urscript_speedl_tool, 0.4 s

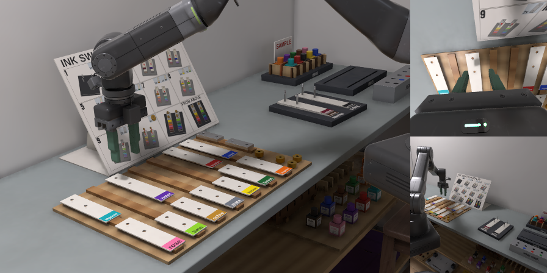R -196 483 1127, 0 100 1, 64 -1 77, 47. Base. Camera 566, -2 37 93, 100 4 0

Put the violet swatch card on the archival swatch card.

speedl(in_tool([0.002, -0.032, 0.087, 0.00, 0.00, 0.00]), a=5)
rq_move(147)
set_base([0.000, 0.000, 0.000])
